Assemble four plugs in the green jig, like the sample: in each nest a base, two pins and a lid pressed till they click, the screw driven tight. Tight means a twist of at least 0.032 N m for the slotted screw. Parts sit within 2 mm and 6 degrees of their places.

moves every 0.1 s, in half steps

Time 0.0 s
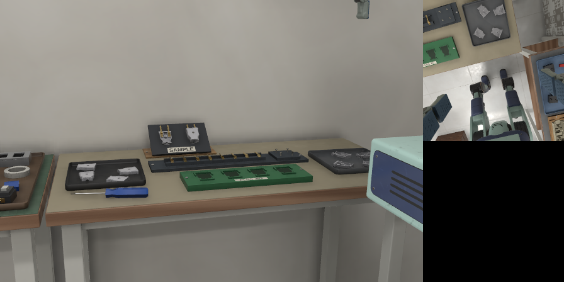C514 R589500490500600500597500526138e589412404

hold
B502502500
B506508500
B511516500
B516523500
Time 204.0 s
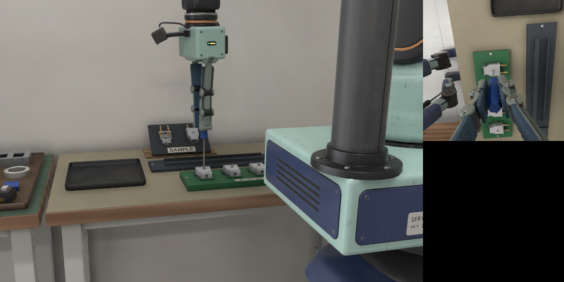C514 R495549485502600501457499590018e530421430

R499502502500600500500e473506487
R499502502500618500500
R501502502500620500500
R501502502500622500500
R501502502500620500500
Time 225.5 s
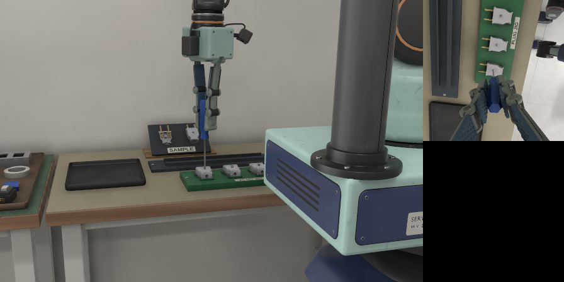C514 R496549486498600498553499415017e509429417

R500492500502516501500
R499492502500454500500
R497496503500406500500e522488518
R497500503500384500500
R496502501500380500500
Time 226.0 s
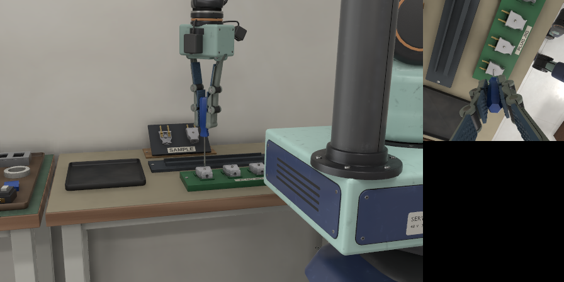C514 R496548486499600498585500448017e513427419

R496500501500380500500
R496498501498382499500
R494500498498380499500e521490516
R497500497500382500500
R497500495500382500500
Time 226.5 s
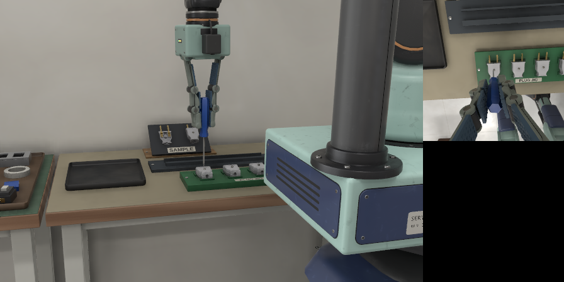C514 R495548486501600498584500554017e520424424

R497500495500380500500
R499500496500380500500
R499500496500380500500e522492510
R501500496500380500500
R501504496500386500500
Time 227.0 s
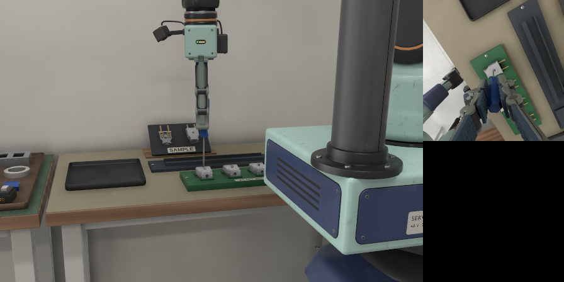C514 R495548485502600501487499599017e528421427

R503504497500418500500
R502504499500452500500
R499502504500480500500
R498502506500498500500
R499502504500514500500
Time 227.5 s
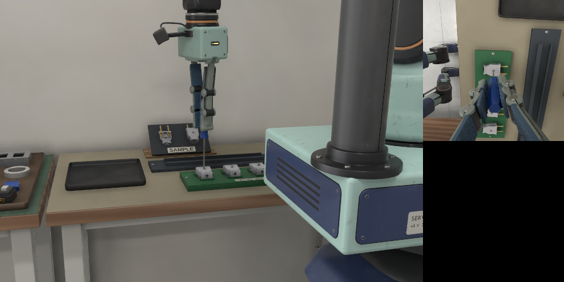C514 R495549485501600501448499585017e530421430

R500504500500522500500
R500504500500516500500
hold
hold
R500502500501502498500
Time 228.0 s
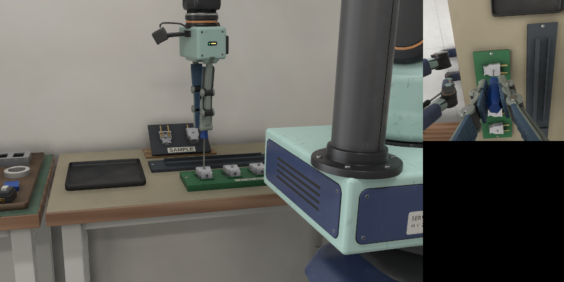C514 R495549485501600501457499590017e529421429

R498500499
R498496499
R500494500
R502496499500496500500
R502502499500494500500
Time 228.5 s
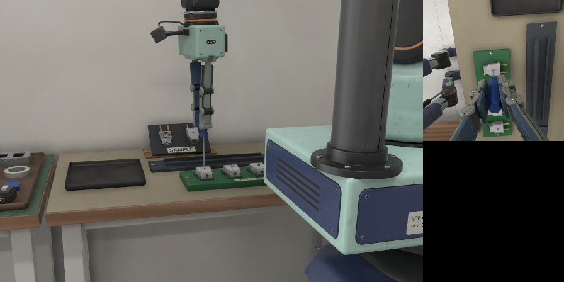C514 R495548485502600502456499590017e529421429

R502504499500494500500
R500504500500496500500
R499502504
R498502506500502500500
R499502502500506500500
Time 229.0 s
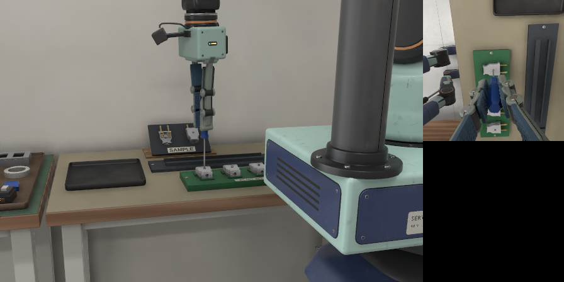C514 R495549485502600502454500589017e529421430

R501502498500508500500
hold
hold
hold
R499502502500550500500e484506492
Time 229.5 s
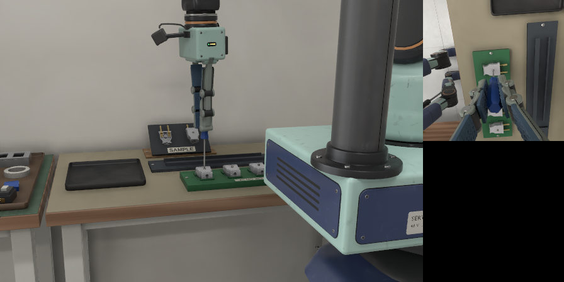C514 R495549485502600502457499590017e529421429

R499502502500600500500
R499502504500618500500
R501502504500618500500
R503502505500620500500e469510485
R503502503502622501500
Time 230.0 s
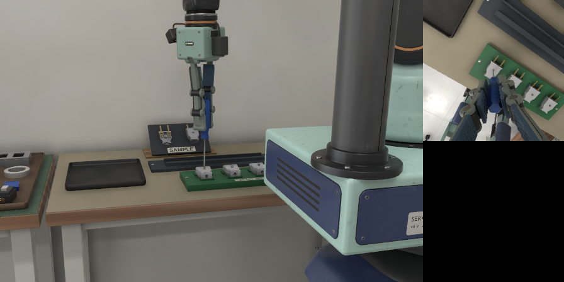C514 R495549486502600498555500583017e522423426

R504502501502620499500
R504502501501620498500
R504502501500620500500e470514482
R504502501502618501500
R504502499502618499500
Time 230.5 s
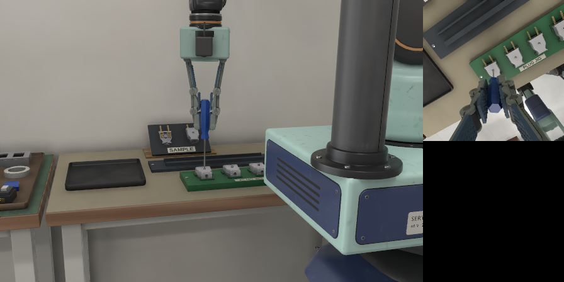C514 R496549486499600497599500486017e515426421

R504502499501618498500
R504502499500620500500e465518474
R502500499502612499500
R501496498502570499500
R500492500501516498500
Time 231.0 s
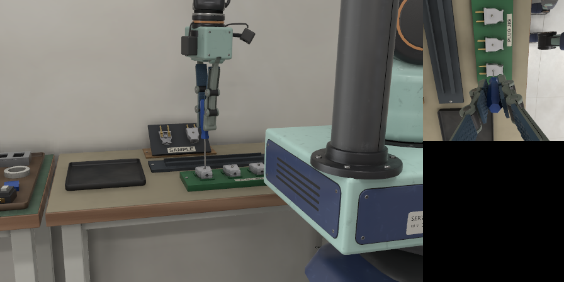C514 R496549486498600499545500411017e508430415

R499494502498454499500
R497498503498406499500
R497500503500384500500e531484525
R498498501500380500500
R496498501500382500500
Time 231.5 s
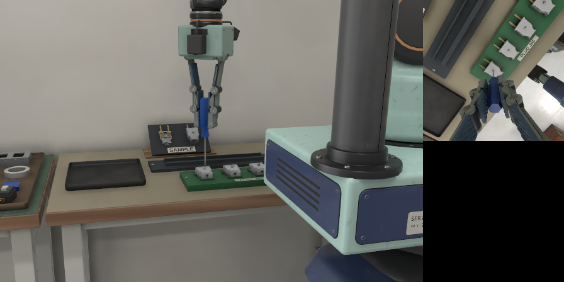C514 R496548486500600498595499469017e514426420

R496500501498380499500e525490521
R494500498498380499500
R495500497498382499500
R497500497500382500500e523490514
R499500498499380502500
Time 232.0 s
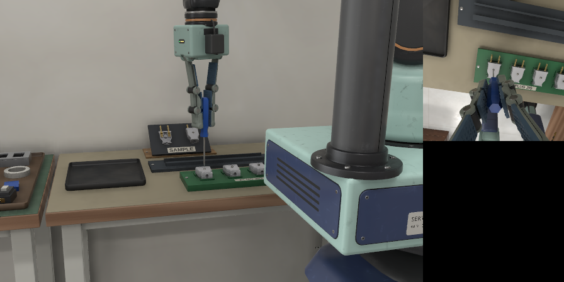C514 R495548486502600499569499572017e521423425

R500500494498380499500
R500500494500380500500
R499502496500382500500e523492508
R501502496500388500500
R503504497500416500500
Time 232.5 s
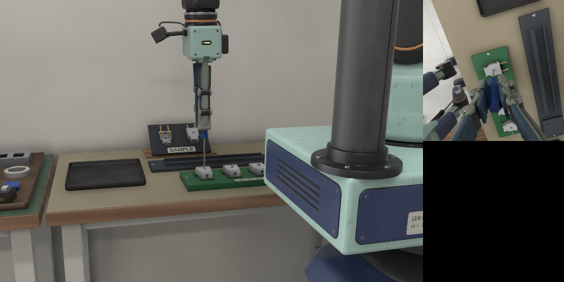C514 R495549485502600501467499594017e528421428

R502504499500450500500
R499502504
R498502508500498500500
R499502504500514500500
R500502500500522500500
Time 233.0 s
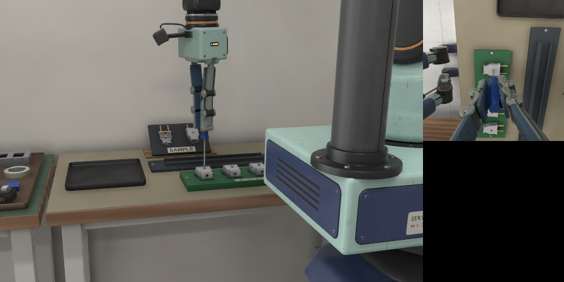C514 R495549485502600501451500587017e529421430

R501502498500516500500
hold
R501500498500502500500
hold
hold
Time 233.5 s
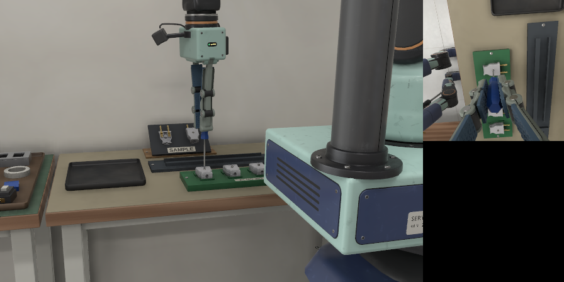C514 R495549485502600501457499590017e529421429

R499502502500550500500
R499502502500600500500e470510488
R499502504501618498500
R499502502501620498500
R501502502500622500500
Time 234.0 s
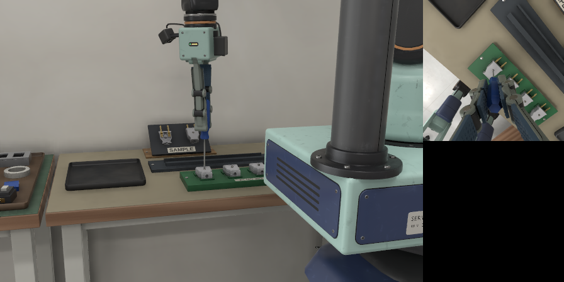C514 R495549486503600499536500593017e523423427

R503502503500618500500
R503502503500618500500e472512482
R504502501502620501500
R504502499502620499500
R504502501502620499500
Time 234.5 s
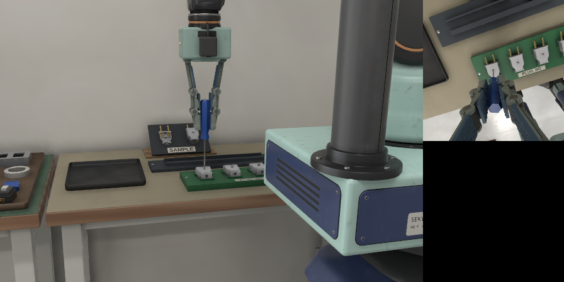C514 R496549486500600498600500508017e517425422

R504502501500620500500e467514477
R504502499500620500500
R503502497501618498500
R503500497501612498500
R502496499501570498500
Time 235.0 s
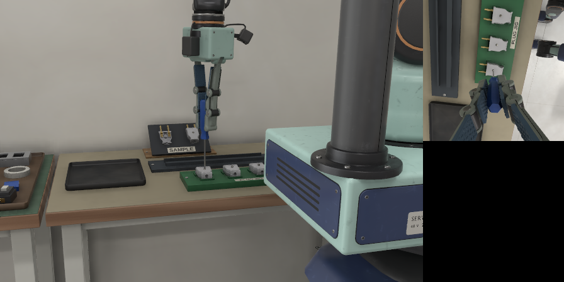C514 R496549486498600498552499415017e509429416

R500492500501516498500
R499494502500452500500e511492505
R497498503500404500500
R497500503500384500500
R495498503500382500500
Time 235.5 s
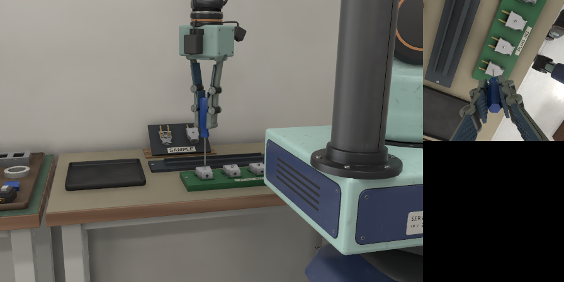C514 R496549486500600498586499449017e512427418

R496498501498382499500e527488522
R496500501498380499500
R494500498498380499500
R497500497500380500500
R497500495499380502500e524490512
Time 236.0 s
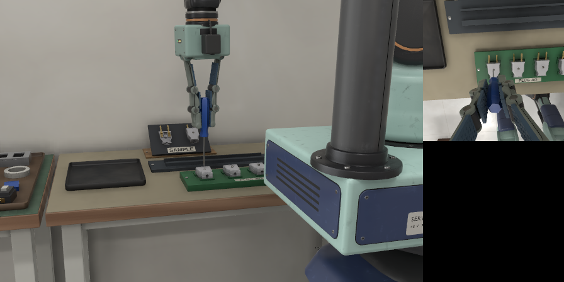C514 R495548486502600499584499555017e520424424

R497500495499380502500
R497500495500380500500
R499500496501380498500
R502502494498380499500
R501502496498386499500
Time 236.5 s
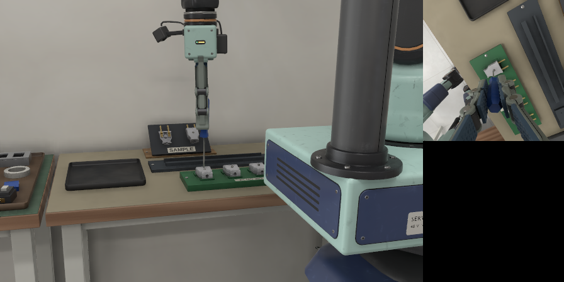C514 R495549485502600500487500599017e527421428

R502504499500418500500e513496506
R502504499500452500500
R499502502500480500500
R498502506500498500500
R499502504500514500500
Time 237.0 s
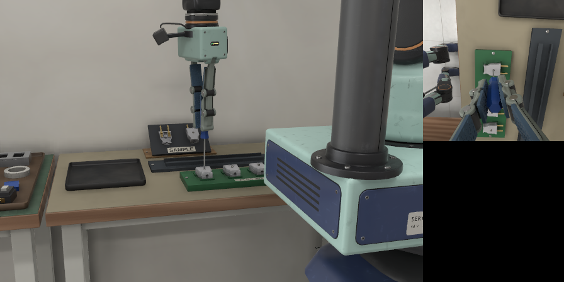C514 R495549485502600501448500585017e529421429

R500504500500522500500
R501504498500516500500
hold
R501504498500502500500
hold
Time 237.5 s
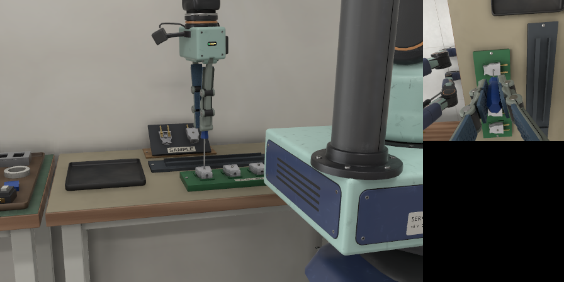C514 R495549485502600501457500590017e528421429

hold
R500502500
R498500499501502498500
R498496499
R500494500500500500500
R502496499500496500500
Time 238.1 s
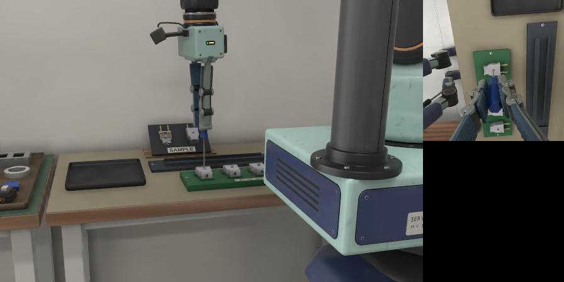C514 R495549485503600502457500590017e528421428

R502502499500494500500
R500504500500494500500
R500504500500496500500
R499504504
R498502506500502500500
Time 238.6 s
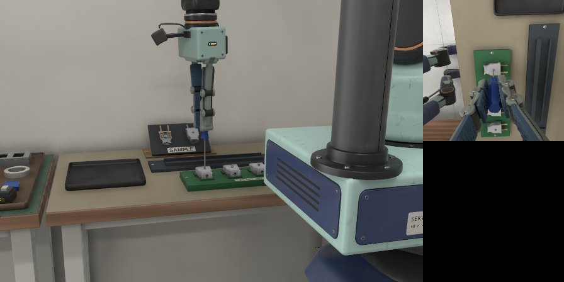C514 R495549485502600502453500589017e528421429

R499502504500506500500
R501502498500506500500
R501502498502504501500
hold
hold
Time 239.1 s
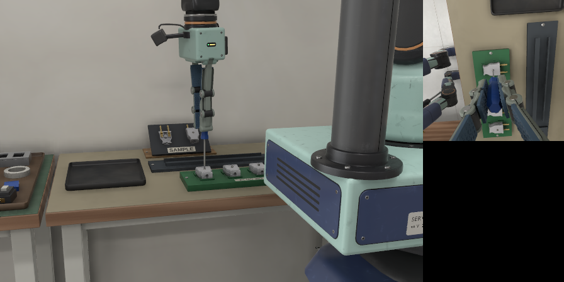C514 R495549485502600502457499590017e528421429

hold
R499502502500550500500
R499502504500600500500
R501502504500618500500e468510487
R501502502500618500500
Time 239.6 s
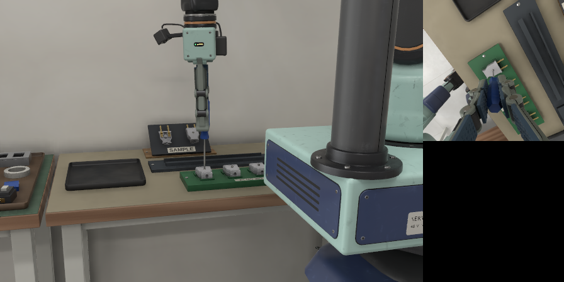C514 R495549486503600500514500599017e524423427

R501502502502618501500
R503502503500620500500
R503502503500620500500e471514484
R503502503501620498500
R504502501502618499500
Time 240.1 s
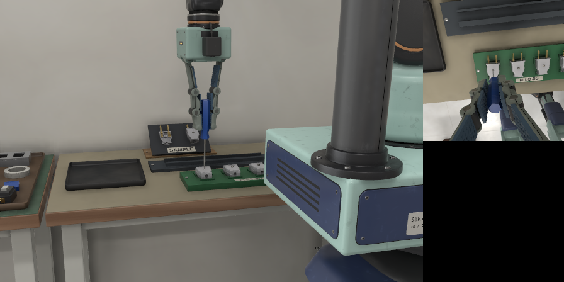C514 R495550486501600497595500530017e517426424

R504502499502620499500
R506502500502620501500e469514475
R504502499502618501500
R502502499501618498500
R502500499501612498500
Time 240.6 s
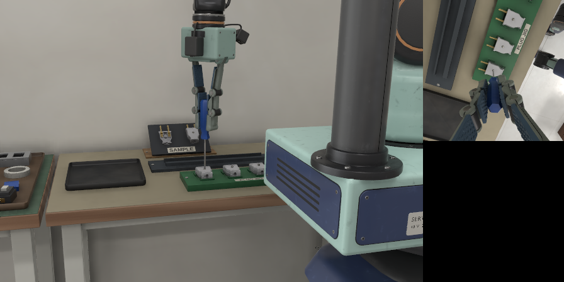C514 R496550486498600498569500427017e510429418

R502496499501570498500
R500492500502518501500
R498494501500454500500e513490506
R498498501498404499500
R497500503498384499500
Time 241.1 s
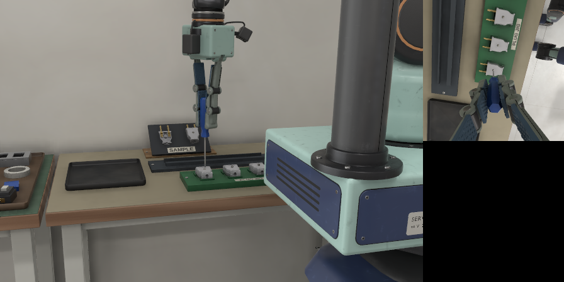C514 R496549486499600498572499430017e510428417

R497498503500380500500e527486524
R496498501500380500500
R494500500500380500500
R494500500500382500500
R497500497498380499500e523492514
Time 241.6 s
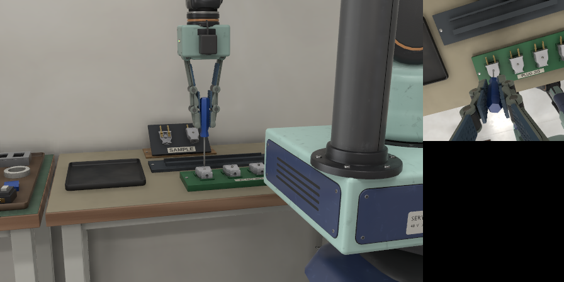C514 R495548486501600498594499535017e518425423

R497500495498380499500
R497500495500380500500
R499500496500380500500
R500500494498382499500
R499502496498382499500e520492509
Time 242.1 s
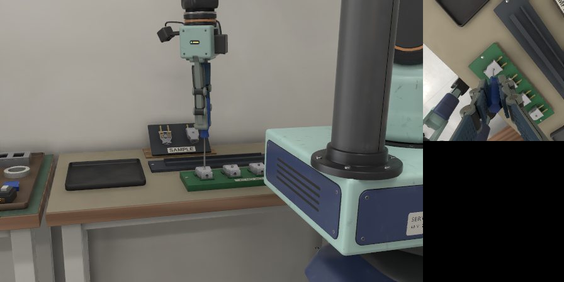C514 R495549485503600500510500600017e525422427

R501502496500386500500
R503504497500416500500
R502504499500450500500
R499502504
R498502506500500500500
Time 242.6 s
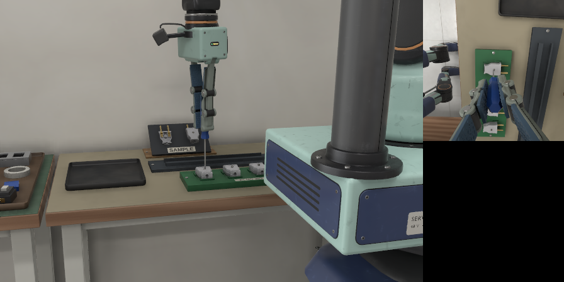C514 R495549485502600502447500585017e529421429

R499502504500514500500
R500502500500522500500
R501502498502516501500
hold
hold
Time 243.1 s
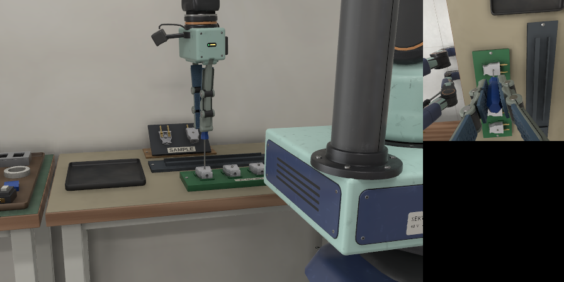C514 R495550485502600502457499590017e528421428

hold
R499502502498540499500
R499502504500578500500
R499502504500594500500e472510488
R501502502500594500500
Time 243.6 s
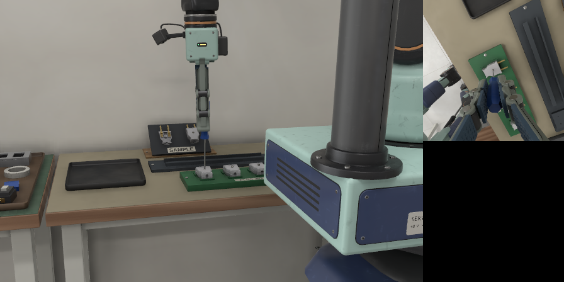C514 R495550486503600500502500600017e525422427

R501502502500594500500
R501502502501594498500
R501502502501596498500
R503502503502592499500
R503502503502576501500e479508486
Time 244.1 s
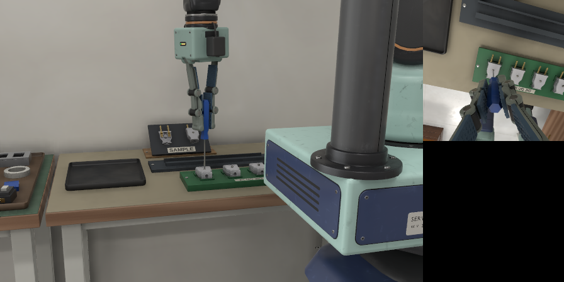C514 R495550486502600498578500562017e520424425

R504502501502558501500
R502502501501544498500
R501502502501532498500
R501502502501522498500
R502502501502514501500
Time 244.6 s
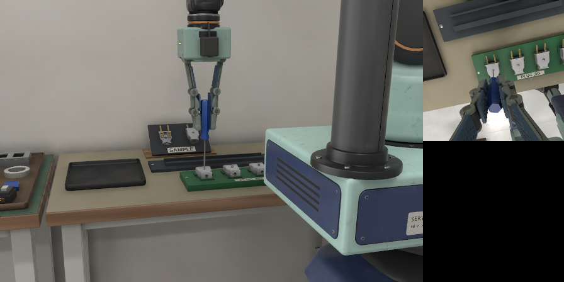C514 R495550486501600497596500528017e517426423

R502502501502508501500
R500502500501506498500
R499502502501504498500
R500502500501504498500
R502502501502504501500
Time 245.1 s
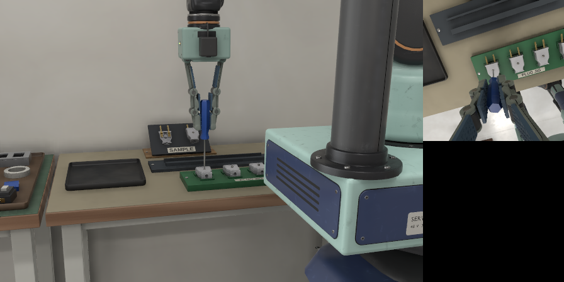C514 R495550486501600497598500522017e516426423

R502502501502504501500
R501502502500504500500
R499502502501506498500
hold
R502502501502504499500
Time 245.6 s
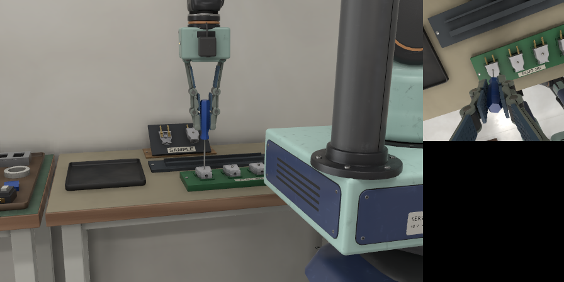C514 R495550486501600497598500518017e516426423

R502502501500504500500
R501502502500506500500
hold
R502502501502504499500
R500500500500500500500
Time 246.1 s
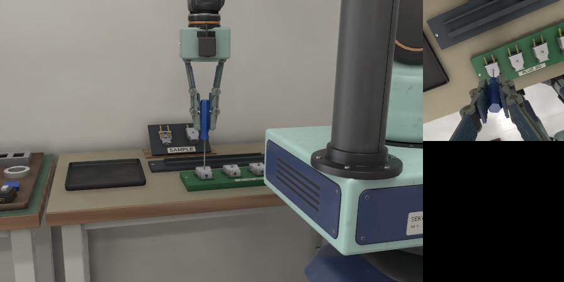C514 R496550486500600497599500514017e516426423

hold
hold
hold
hold
hold
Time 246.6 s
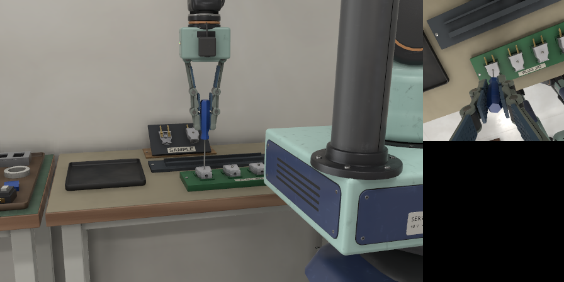C514 R496550486500600497599500515017e516426423

R500500500500494500500
R498498499501488498500
R498492499501490498500
R500484500500492500500
R512482503500484500500
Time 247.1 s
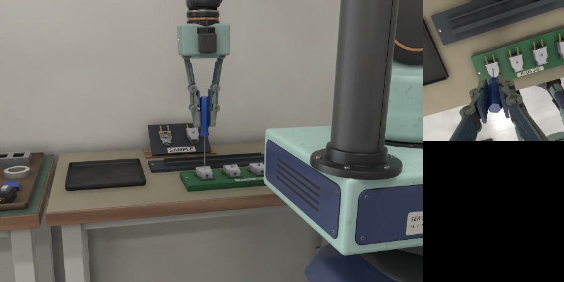C514 R496547486501600497597499524017e517425422

R521484506500466500500
R529486508500436500500
R533488509500406500500
R535492509500394500500e538484512
R535494507498392499500e535486509
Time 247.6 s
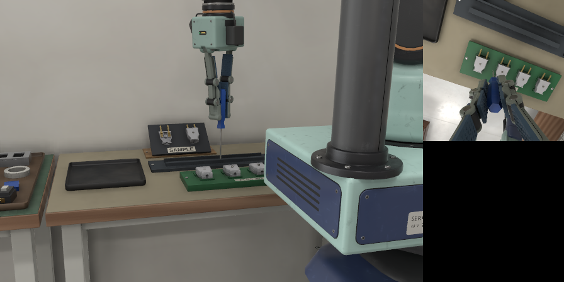C514 R504544488502600499555500583017e526421425

R530498504499392498500e533488509
R522500504501398498500e529490508
R514502502500422500500e521494506
R510504501500450500500e514496504
R506502502500476500500e506498502
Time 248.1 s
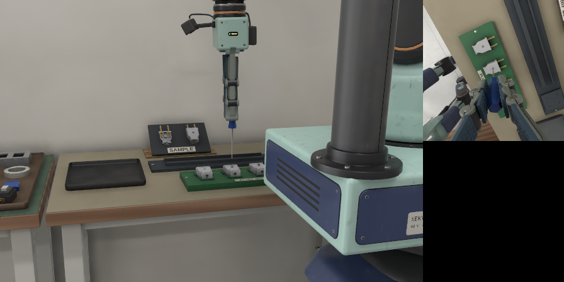C514 R509545489503600501488499599017e533419426

R500500500
hold
hold
R502510499500496500500
R503520497500490500500
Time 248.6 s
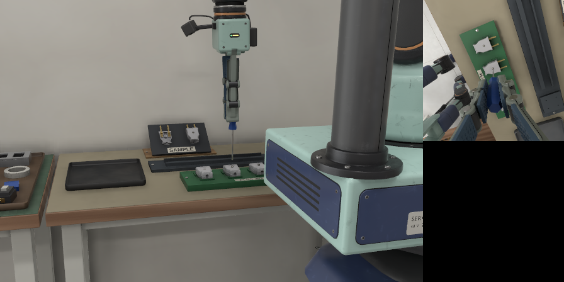C514 R509546489503600501484499599017e533419427

R501520498
R501512498
R500508500
hold
R500502500
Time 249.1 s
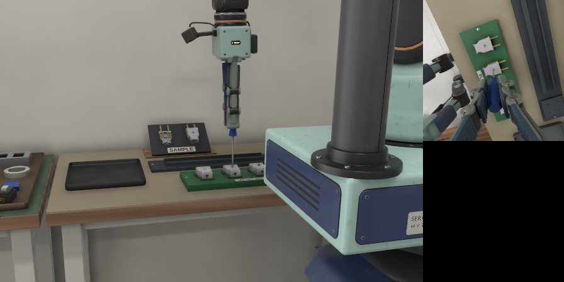C514 R509549489503600501482499598017e532420428

hold
hold
R500500500
R500498500500494500500
R501498498500466500500
R501498496500440500500
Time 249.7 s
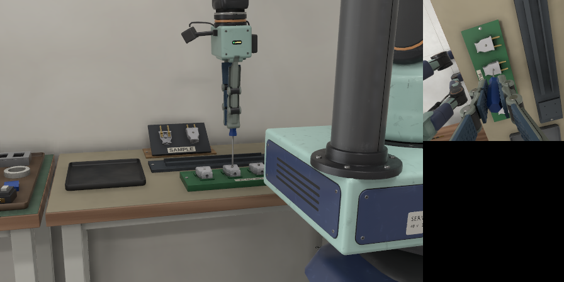C514 R509549489503600502472499596017e533419428

R503500497500442500500
R502502499499458502500
R499504504
R498502508
R499502504
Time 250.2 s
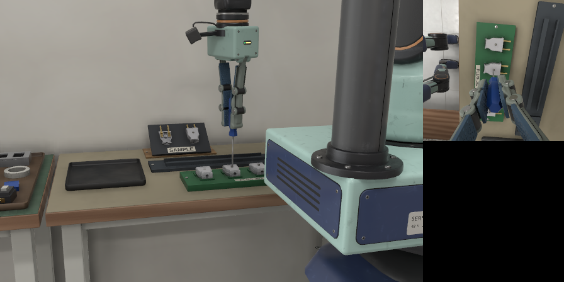C514 R510549489501600502443499582017e535419430

R501504498
R501502496
hold
hold
hold
